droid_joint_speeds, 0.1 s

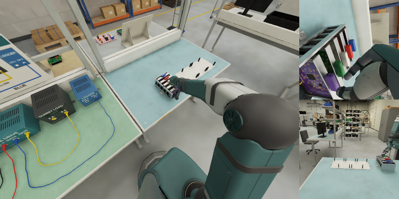R joints -53 29 107 -8 -49, 455 494 138, 59 3 -80, 0 100 3, 8, tips 15 30 124, 15 63 126, 6 43 73. Torso joints 635. Base. Head 52 58. Camera -17 228 716, 33 42 -85, 79 -62 0

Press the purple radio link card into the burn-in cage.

[0.00, -0.06, -0.05, 0.11, 0.00, 0.92, 0.000, 0.000, 0.000, 0.000, 0.000, 0.000, 0.000, 0.000, 0.000, 0.000, 0.000, 0.000, 0.00, 0.00, 0.00]
